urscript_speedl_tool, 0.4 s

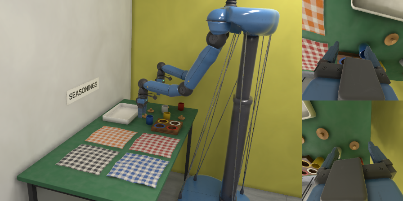R 104 675 2280, 0 100 0, 29 0 96, 94. L -35 718 1860, -1 100 1, 29 0 96, 81. Base. Camera 1614, 1 31 95, 100 -4 0

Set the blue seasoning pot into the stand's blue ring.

speedl(in_tool([0.000, 0.000, 0.000, 0.00, 0.00, 0.00]), a=5) # right
rq_move(0) # right
speedl(in_tool([-0.057, 0.087, -0.003, 0.00, 0.00, 0.00]), a=5) # left
rq_move(35) # left
set_base([0.000, 0.000, 0.000])
